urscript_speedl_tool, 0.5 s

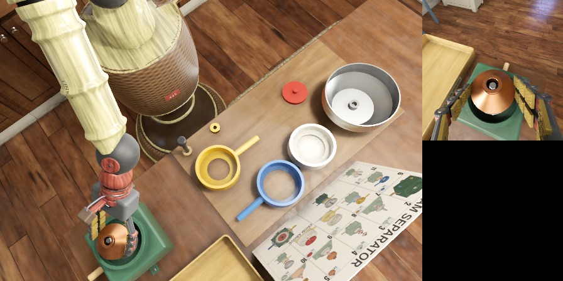R -321 751 24, -31 78 -55, -88 -1 48, 83. Camera 939, -10 94 34, 99 11 0

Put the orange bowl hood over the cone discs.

speedl(in_tool([-0.026, -0.001, 0.030, 0.00, 0.00, 0.00]), a=5)
rq_move(116)
